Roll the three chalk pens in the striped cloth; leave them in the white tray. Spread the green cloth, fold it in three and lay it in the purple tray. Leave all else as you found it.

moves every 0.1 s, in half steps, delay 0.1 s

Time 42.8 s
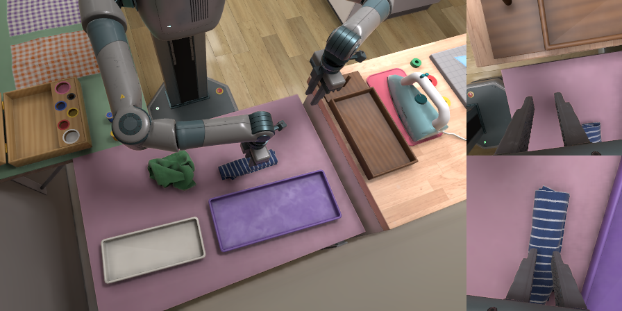C568 R529740341501600499533499406024e444672337 L582711390500600500533500406034e628657460

R498498503
hold
hold
hold
R496512509500500500483
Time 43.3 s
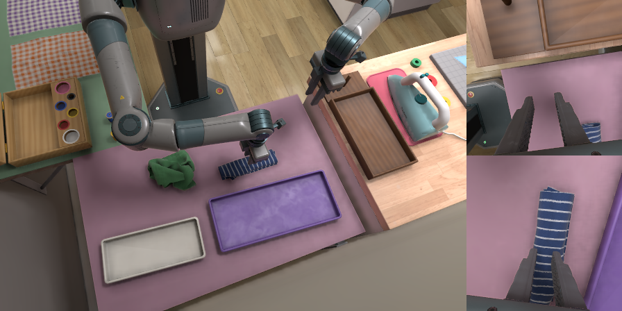C568 R529740342500600500533500406024e444673337 L582711390500600500533500406034e628657460

R493526517
R491540518
R493544512
R496536502
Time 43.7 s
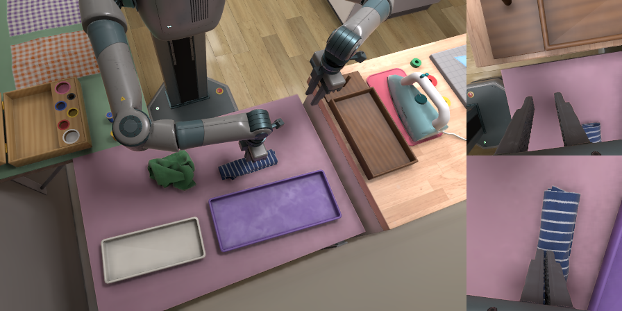C568 R528744344500600500533500406004e444675337 L582711390500600500533500406034e628657460

R503524490
R509512472
R513512455500500500497
R516508447
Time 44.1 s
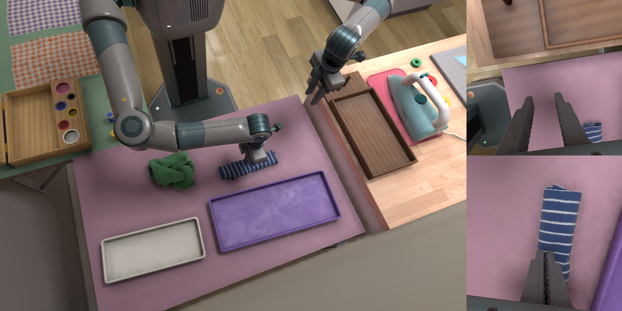C568 R529747342500600500533500406004e444677338 L582710390500600500533500406034e628657460

R515502449500500500505
R508484469
R500464490
R493454512
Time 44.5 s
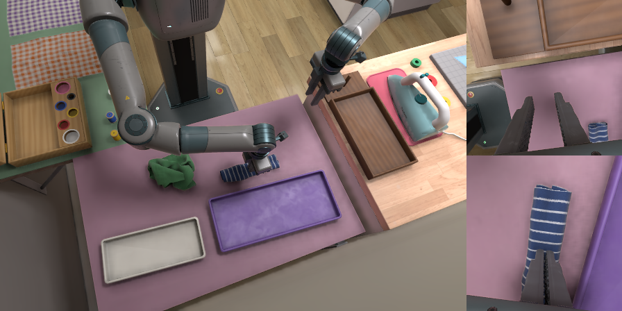C568 R532746335500600500533500406004e447675338 L582711390500600500533500406034e628657460

R489456524500500500540
R491472523500500500540
R495486514500500500540
R496494505500500500534
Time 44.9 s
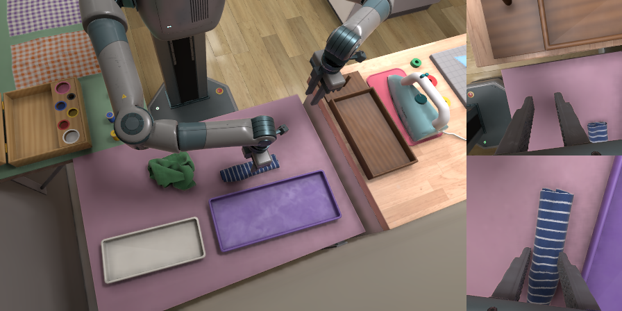C568 R531740338500600500534500406046e446672337 L582710390500600500533500406034e628657460

hold
hold
R496498502
hold
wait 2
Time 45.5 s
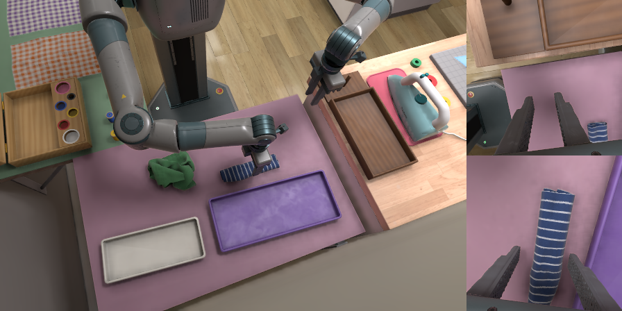C568 R531739338500600500534500406078e445672337 L582711390500600500533500406034e628657460

R495506496
R494516491
R492532487
R493546485
R494550488
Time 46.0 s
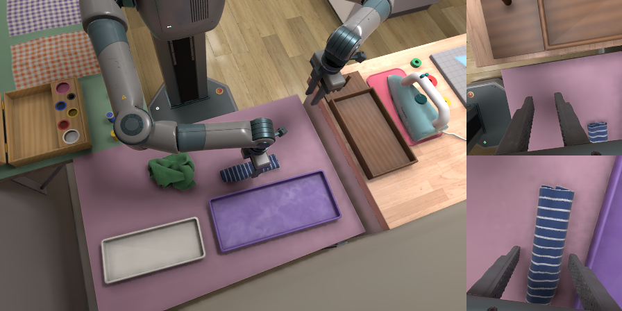C568 R530743337500600500533500406078e445673337 L582711390500600500533500406034e628657460

R495546494
R496532499
R499516502
hold
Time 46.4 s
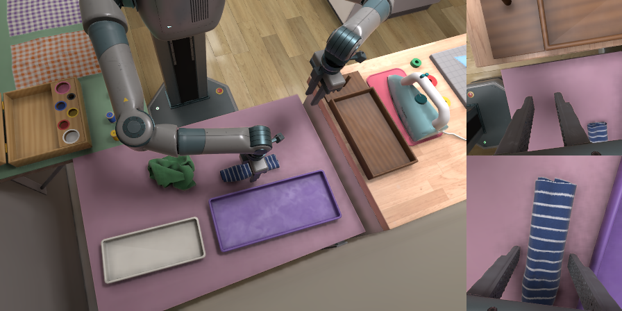C568 R530750335500600500534500406078e445677338 L582711390500600500533500406034e628657460

R499500502
hold
R497498500500500500479
hold
hold
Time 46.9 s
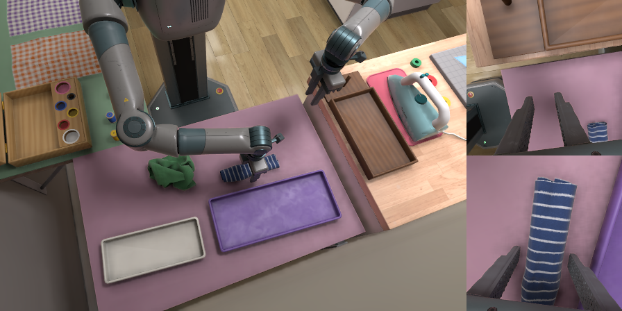C568 R530751335500600500534500406072e445678338 L582711390500600500533500406034e628657460

hold
R499498502500500500477
hold
hold
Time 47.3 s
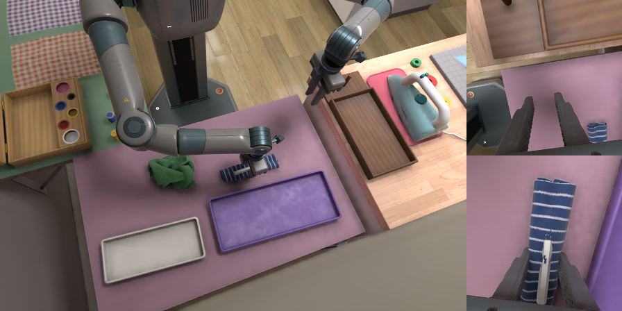C568 R530751335500600500534500406034e445678338 L582711390500600500533500406034e628657460

hold
hold
hold
hold
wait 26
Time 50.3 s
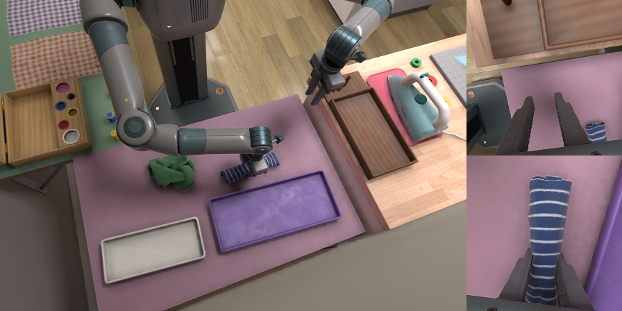C568 R530751335500600500534500406034e445678338 L582711390500600500533500406034e628657460

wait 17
R496498502498500499490
R496498502498500499490
R496498502500500500490
hold
hold
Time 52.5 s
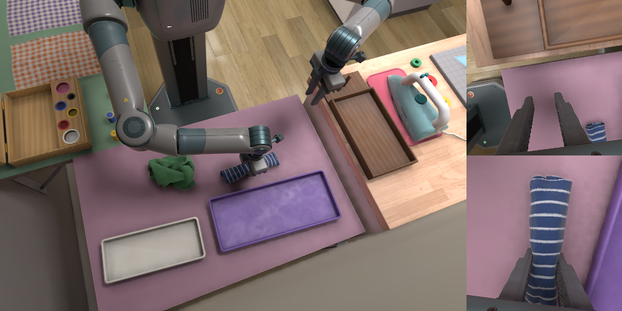C568 R530751335500600500534500406033e445678338 L582711390500600500533500406034e628657460

R499498502498500499490
R499498502498500499490
R497498500498500499491
hold
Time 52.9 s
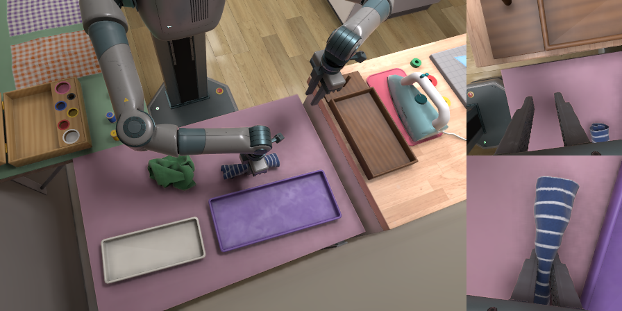C568 R530751335500600500534500406017e445678338 L582711390500600500533500406034e628657460

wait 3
R497486500
R497472500
R497448500
R494428498
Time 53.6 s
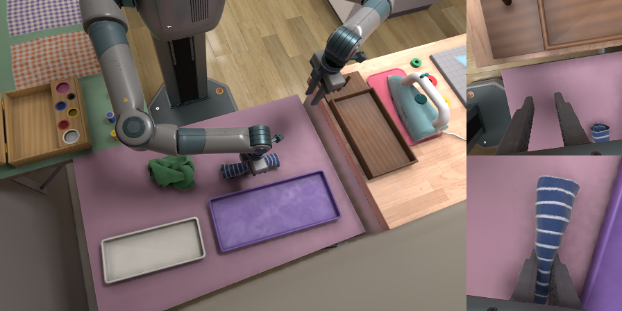C568 R530749335500600499534500406017e444677338 L582711390500600500533500406034e628657460

R482418484
R465422469
R445432450502502501500
R430444436
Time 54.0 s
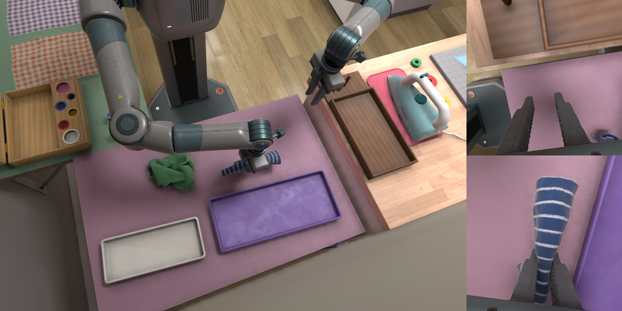C568 R528738333500600499534499406017e442670336 L582711390500600500533500406034e628657460

R420450426
R415456423500502500500
R413462419
R410470416500504500500
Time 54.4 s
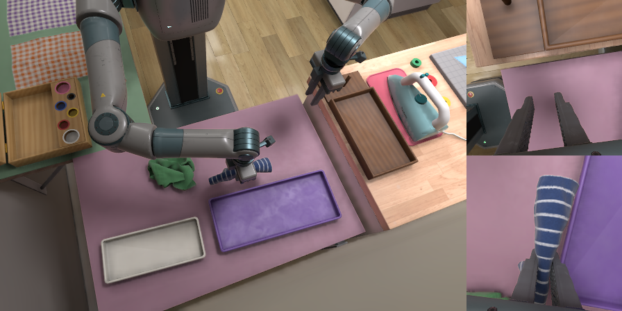C568 R516729322500600500533500405017e432665332 L582711390500600500533500406034e628657460

R407482414
R405490410500504500500
R402496407
R403498406
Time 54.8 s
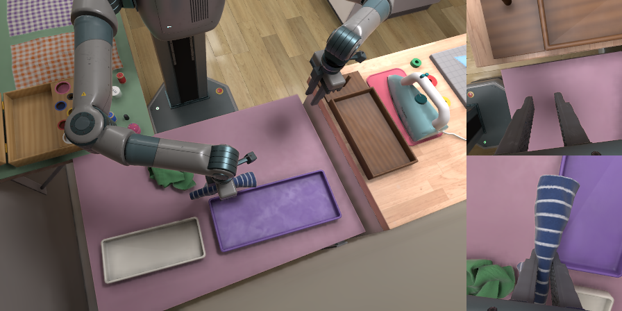C568 R502726307500600501531501405017e420662330 L582711390500600500533500406034e628657460

R402498407497502500500
R402498407
R402498407497504500500
R402498407
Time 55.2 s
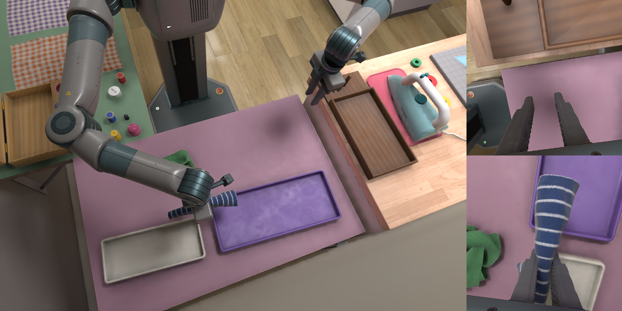C568 R486726292500600500530500405017e410661330 L582711390500600500533500406034e628657460

R402498407500504500500
R402498407
R402498407
R403500409497502500500
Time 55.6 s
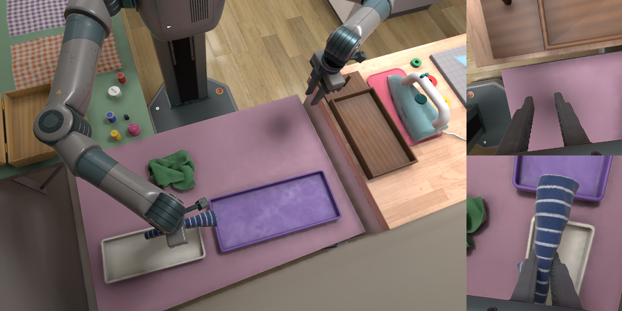C568 R471726276500600501528501404017e404660330 L582711390500600500533500406034e628657460

R413506416497504500500
R423516426
R448536446
R468556466
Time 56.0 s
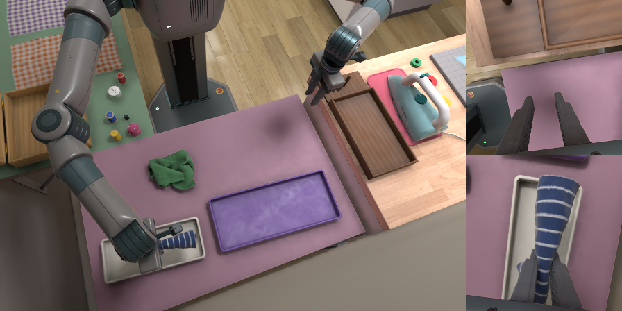C568 R457727262500600500527500404017e405660330 L582711390500600500533500406034e628657460

R484568488
R490570503
R495562514
R493556522
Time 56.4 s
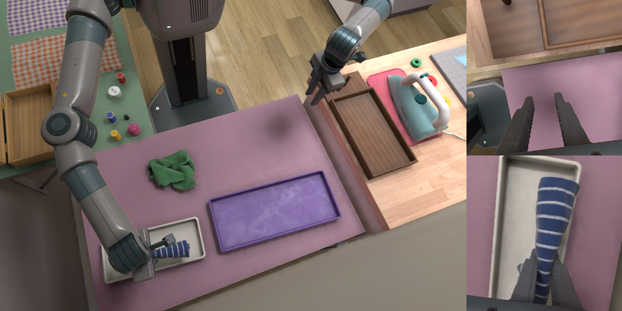C568 R453737257500600500526500404017e407664330 L582711390500600500533500406034e628657460

R494546525
R491538528
R492528524501500498500
R495520521
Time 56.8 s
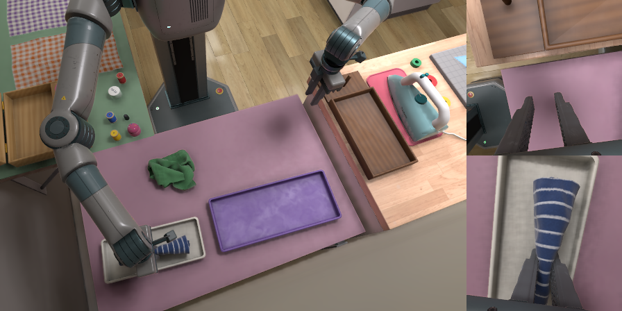C568 R452746261500600499526500404017e403669331 L582711390500600500533500406034e628657460

R497512515
R498504509500500500506
hold
R498498503500500500515
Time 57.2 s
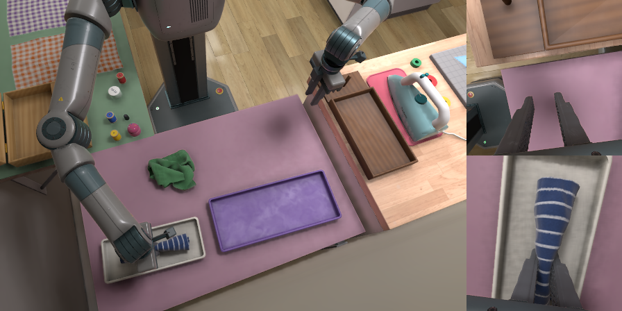C568 R451749263500600500526500404017e400671331 L582711390500600500533500406034e628657460

R498496503
R498492503500500500517
R499476502
R500456503500500500513
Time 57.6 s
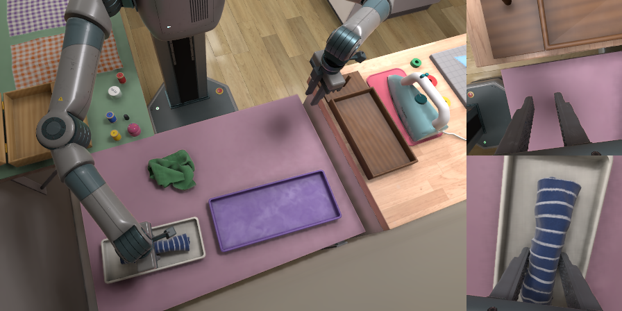C568 R451748263500600500526500404049e400671331 L582711390500600500533500406034e628657460

R504436511
R509424524500498500500
R524430552500494500500
R538442580500490500490
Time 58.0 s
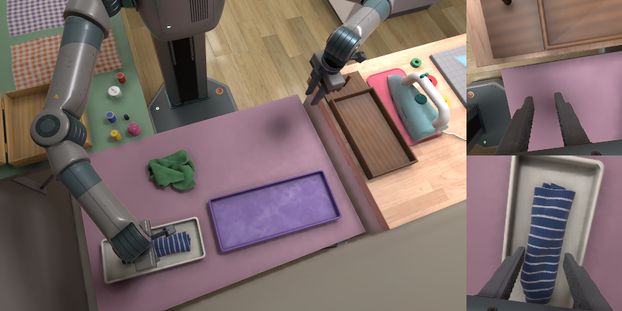C568 R452740264500600500527500404062e398667331 L582711390500600500533500406034e628657460

R553458606500488500500
R561466620501486498500
R565470628501486498500
R564472629503486500500
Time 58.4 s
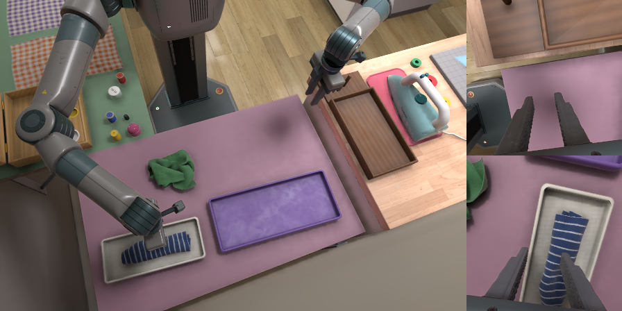C568 R459732279500600499532499405052e392664332 L582711390500600500533500406034e628657460

R564474629503486500500
R562480625503486500500
R557500614503488500500
R552520601
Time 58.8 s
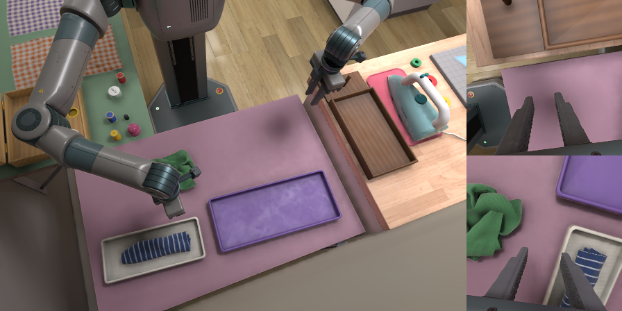C568 R469728299500600499540499408052e390663332 L582711390500600500533500406034e628657460

R544540585
R535550571
R525544553
R515532536
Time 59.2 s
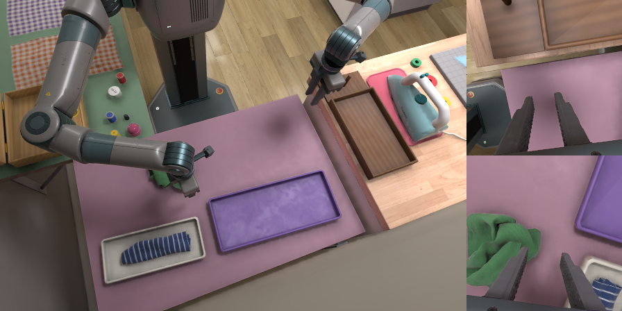C568 R477733314500600500543500410052e394667332 L582711390500600500533500406034e628657460

R507516520
hold
hold
hold
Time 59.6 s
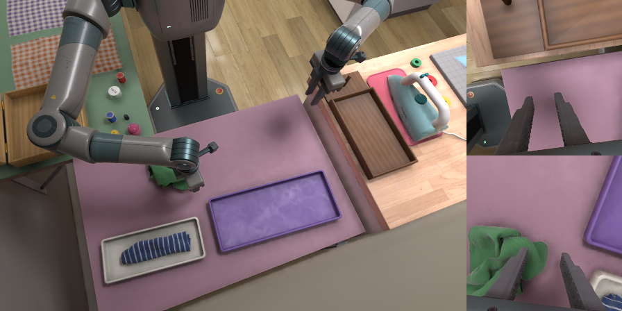C568 R479737319500600500543500410052e395670332 L582711390500600500533500406034e628657460

hold
R500502500494500508475
R501506498490500520500
R507514498483498537500
R511520496478500551500
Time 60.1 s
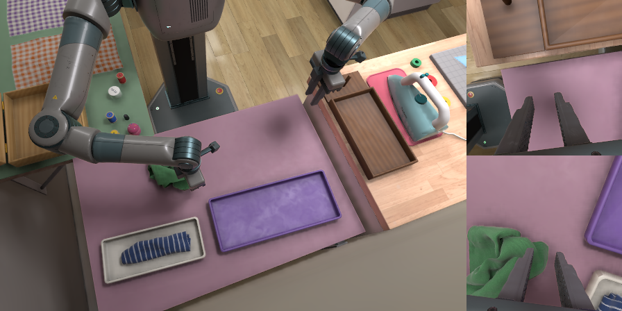C568 R479738318496600498543500410027e398669331 L582711390500600500533500406034e628657460

R511522496474500555500e644472494
R508522493474500553500e642460500
R496526492480500537500e600456502
R489530492488500523500e562474504
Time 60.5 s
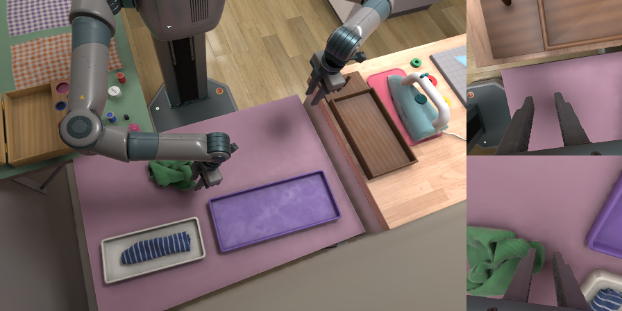C568 R481742318468594486543501410027e418666330 L582711390500600500533500406034e628657460

R482534491e523496502
R480534493e506514502
R484524498
R489514504
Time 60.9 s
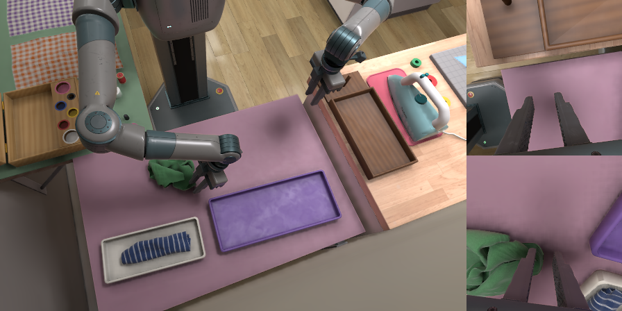C568 R479747316459589481543500410027e425663331 L582711390500600500533500406034e628657460

R492506511
R492502514500498500491
R490500513
R492498511500500500489
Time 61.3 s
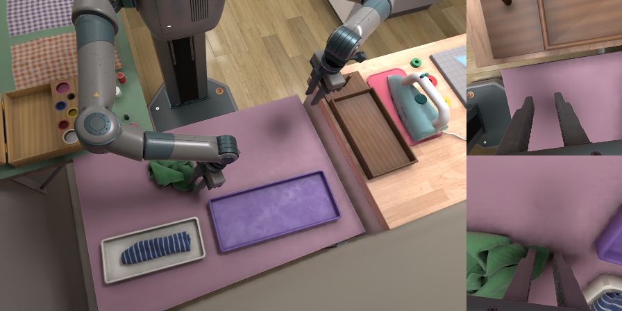C568 R478749317459589481543500410020e424664331 L582711390500600500533500406034e628657460

hold
hold
hold
R498498503500500500495
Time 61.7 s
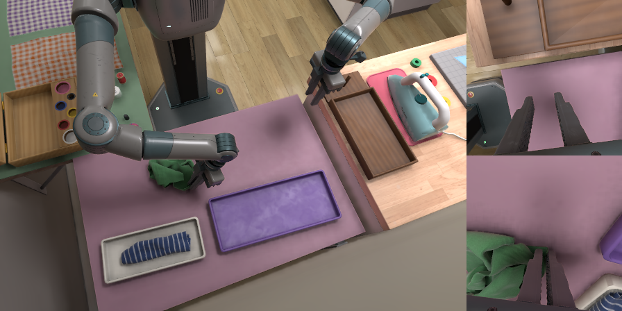C568 R477749318459589480543500410008e424664331 L582711390500600500533500406034e628657460

hold
hold
hold
R499496502500504497500
R499490502498510496500
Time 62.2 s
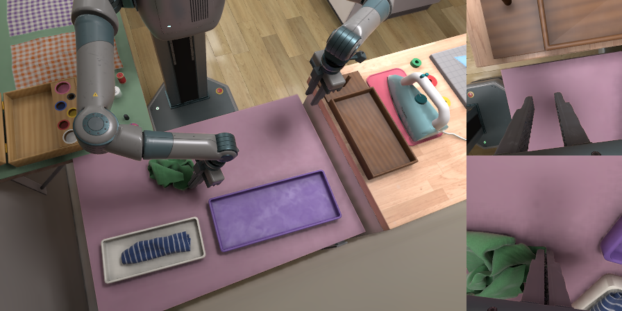C568 R477749318459589481543500410002e424664331 L582711390500600500533500406034e628657460

R499482502498520493500
R498472503496532489500 L497498500500498500540
R498460503495546486500 L492496497500492503540
R498450506493558482500 L484494491499482504540
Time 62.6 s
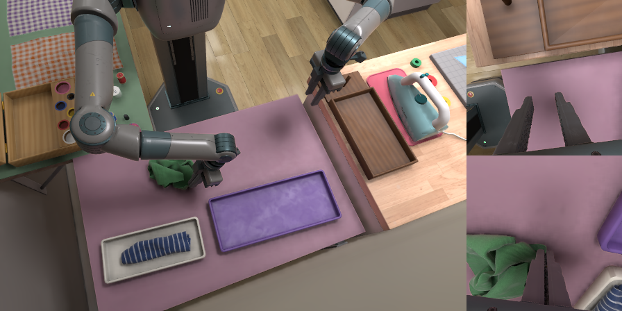C568 R478746319460590484532497405002e422663331 L582711390500600500534500406052e628657460

R498440506493568480500e474470495 L471490481500464510500
R501434506491574478500e466452495 L458488469501444516500
R502426504489576477500e464446495 L442482457501420523500
R502420507491578476500 L430480446503400527500
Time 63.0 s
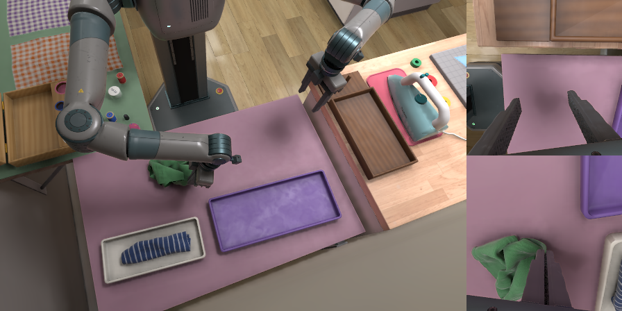C568 R478737319467594494494491401002e417659330 L578709386493600500553503415076e627657458

R501410506492576477500 L424474439506388532500
R501398506492574477500 L419474435511384536500
R500386503493572480500 L416472433514382538500
R500374503493570480500 L416472433520382540500e487506458
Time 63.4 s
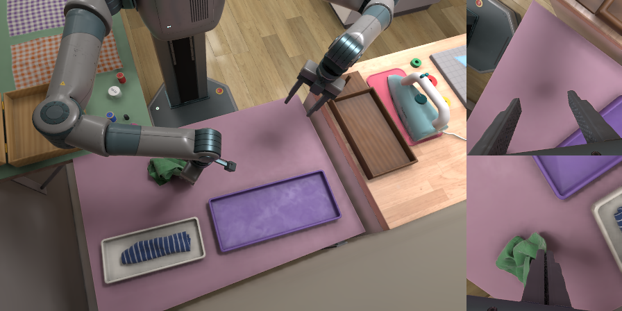C568 R478722320479598501452490413002e409651329 L566706376478597494591519462076e626658451

R500366503493568480500 L418472432525384541500e485502457
R499360502491566481500 L418472432530386544500e485506459
R499358502493562482500 L418472432534388545500e485504459
R500360500495556484500 L417470434539390549500e482512457
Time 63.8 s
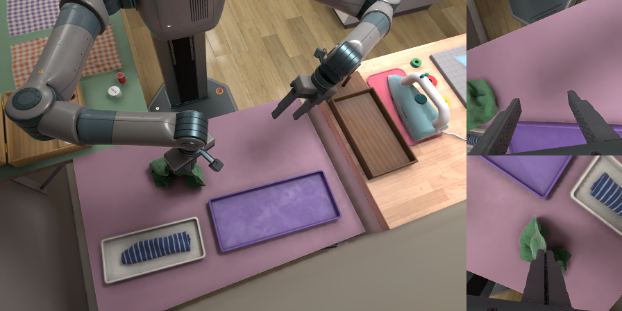C568 R479701320491600502422494438002e402641330 L553702365461591487587541527076e624658444

R500364500495546486500 L418468432545392550500e482510457
R500368500496536489500e491426516 L420470433549396551500e480512456
R497374500498524493500e496412522 L420470433555400553500e480510456
R497376500498516496500e504410525 L420470433557404554500
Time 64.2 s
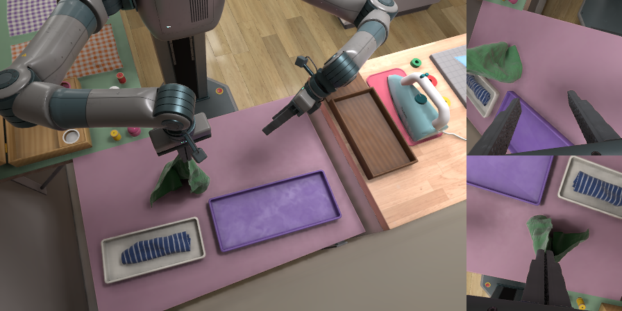C568 R479679320499600501408499460002e398630333 L540697353446582481541545579076e621659437

R498380503e509406529 L422470437558410556500
R498384503e513408532 L428472442556418552500
R498390503e514404538 L440476450548430546500
R498400503e517416535 L453480460540446537500
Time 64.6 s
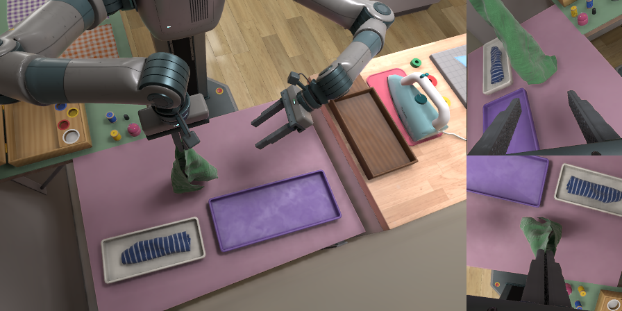C568 R479659320500600500406500465002e398614337 L528693343434571475484519597076e618661431

R498416503e516436529 L467486473527464525500
R499432502e515450523 L481490486515478516500
R499454502e513462520
R499470502e508470516
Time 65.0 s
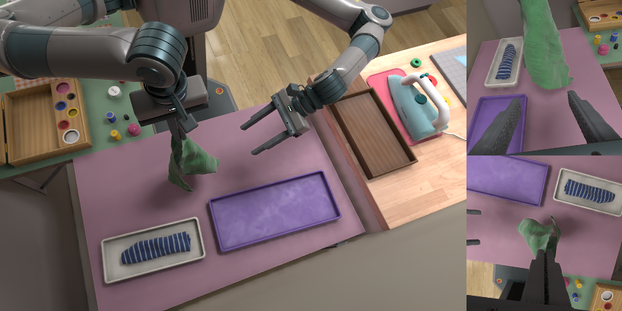C568 R479646320500600500406500465002e400602343 L522691338429565471463501593076e616661428

R499484502
L499496502500500500500
L497498500
hold
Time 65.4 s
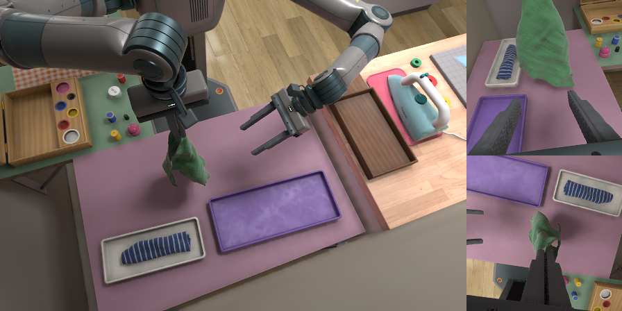C568 R479643320500600500406500465002e400597345 L522691338429564471462500592076e616662428

hold
R498498503
hold
hold
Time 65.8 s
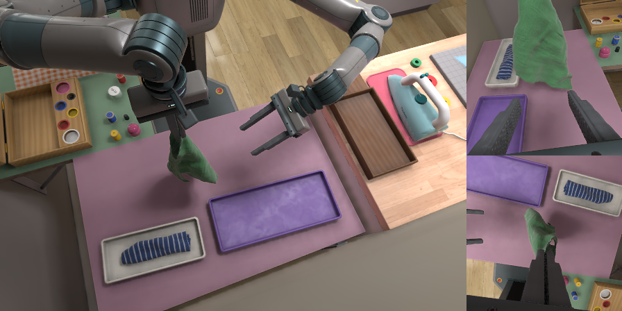C568 R479643320500600500406500465002e400597345 L522691338429564471462500592076e616662428

R496498505 L500498503
hold
hold
hold
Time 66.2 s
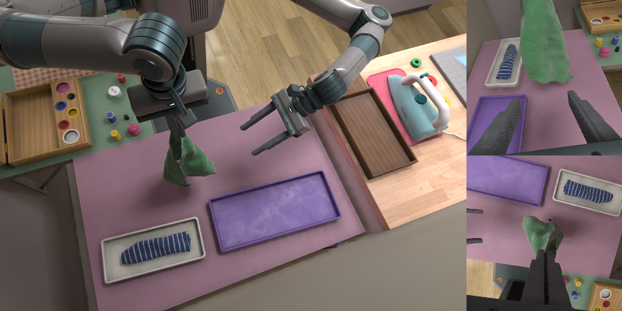C568 R479643320500600500406500465002e400597345 L522691338429564471462500592076e616662428

hold
hold
R499498502
hold
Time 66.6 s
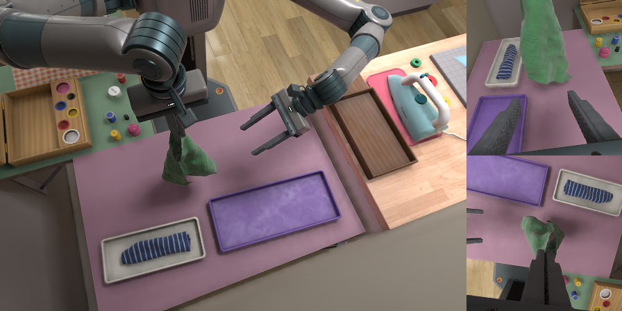C568 R479643320500600500406500465002e400597345 L523691338429564471462500592076e616662428

hold
hold
hold
hold
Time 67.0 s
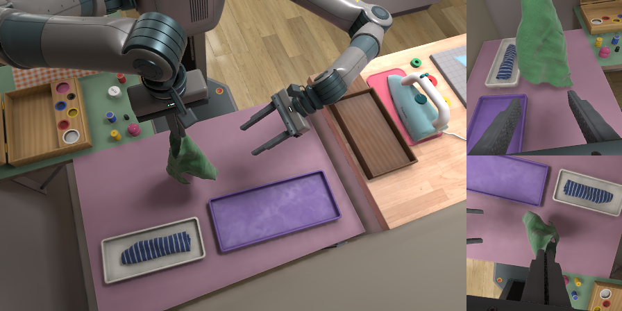C568 R479643320500600500406500465002e400597345 L523691338429564471462500592076e616662428

hold
hold
hold
hold
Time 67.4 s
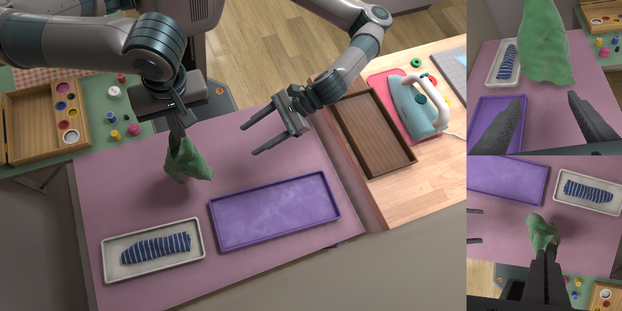C568 R479643320500600500406500465002e400597345 L523691338429564471462500592076e616662428

hold
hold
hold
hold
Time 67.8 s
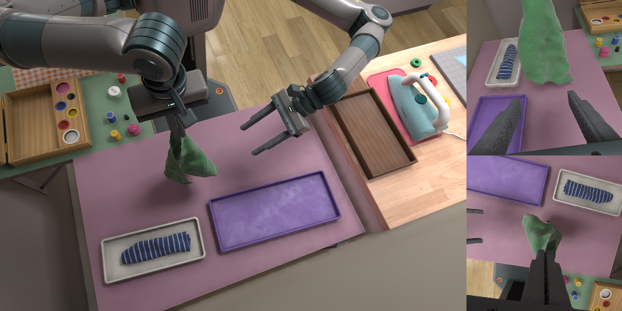C568 R479643320500600500406500465002e400597345 L523691338429564471462500592076e616662428

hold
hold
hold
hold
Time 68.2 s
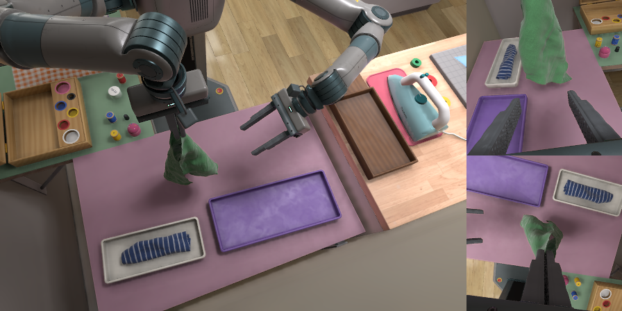C568 R479643320500600500406500465002e400597345 L523691338429564471462500592076e616662428

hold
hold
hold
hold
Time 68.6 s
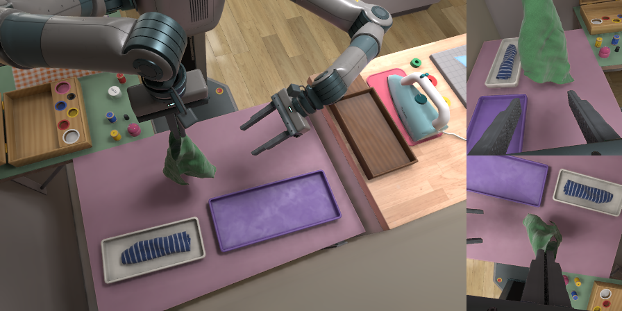C568 R479643320500600500406500465002e400597345 L523691338429564471462500592076e616662428

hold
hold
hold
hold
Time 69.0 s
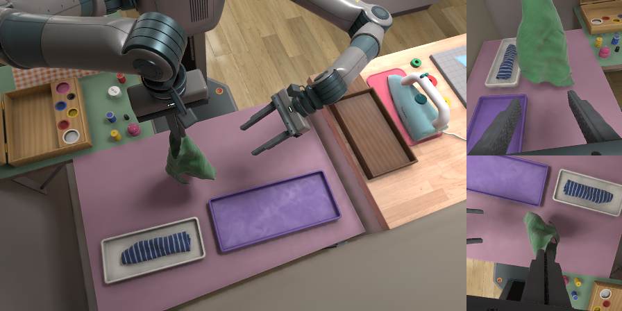C568 R479643320500600500406500465002e400597345 L523691338429564471462500592076e616662428

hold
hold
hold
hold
